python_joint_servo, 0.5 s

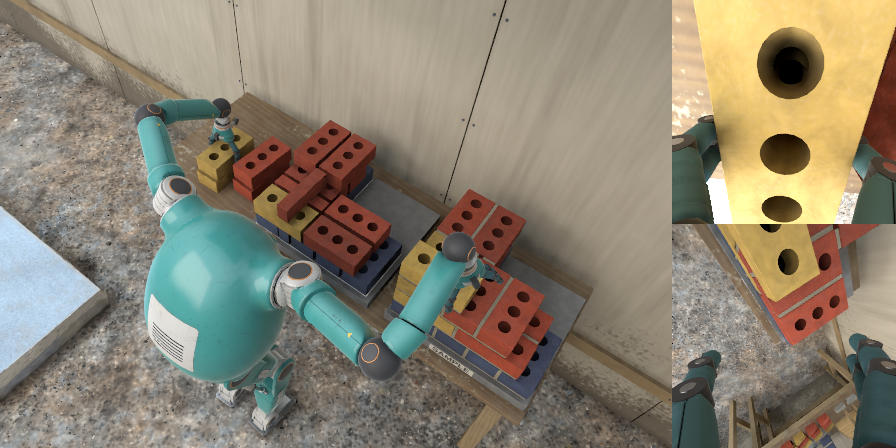R joints 101 134 -60 105 -78 97 -155, 308 -596 466, 26 -26 -93, 85 -39 35, 126, tips 0 -75 146, 12 74 147, -12 74 147. L joints 87 86 -92 81 -81 64 -76, 494 507 100, -1 6 -100, 1 -100 -6, 96, tips 0 60 146, 12 -53 147, -12 -53 147. Torso joints 436. Base. Camera -492 -709 1704, 49 34 -80, 60 -80 4
right.servo_j([1.771, 2.335, -1.044, 1.830, -1.370, 1.699, -2.704])
right.gripper.move(0.126)
right.move_thumb(0.000, -0.075, 0.146)
right.move_index(0.012, 0.074, 0.147)
right.move_middle(-0.012, 0.074, 0.147)
left.servo_j([1.511, 1.495, -1.599, 1.405, -1.414, 1.120, -1.333])
left.gripper.move(0.096)
left.move_thumb(0.000, 0.060, 0.146)
left.move_index(0.012, -0.053, 0.147)
left.move_middle(-0.012, -0.053, 0.147)
torso.move(0.436)
base.move(0.000, 0.000, 0.000)

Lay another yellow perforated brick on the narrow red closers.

right.servo_j([1.772, 2.340, -1.052, 1.829, -1.369, 1.693, -2.710])
left.servo_j([1.528, 1.516, -1.588, 1.423, -1.413, 1.147, -1.331])
left.gripper.move(0.081)
left.move_thumb(0.000, 0.021, 0.143)
left.move_index(0.012, -0.021, 0.144)
left.move_middle(-0.012, -0.021, 0.144)
